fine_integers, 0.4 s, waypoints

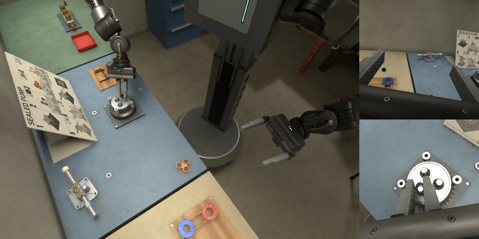R 482 -241 116, 51 33 -79, 55 -84 0, 14. L 457 331 304, 84 -54 -7, -55 -84 -5, 110. Base. Camera 811 324 868, -43 -32 -84, -61 79 1
48158,-24146,11568,-26929,-7985,-9238,1445,45749,33135,30418,19700,-6395,18659,11000,0,0,0

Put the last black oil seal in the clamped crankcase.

48136,-24159,11445,-26926,-7978,-9237,1599,45751,33123,30421,19700,-6399,18661,11000,-8,0,-2
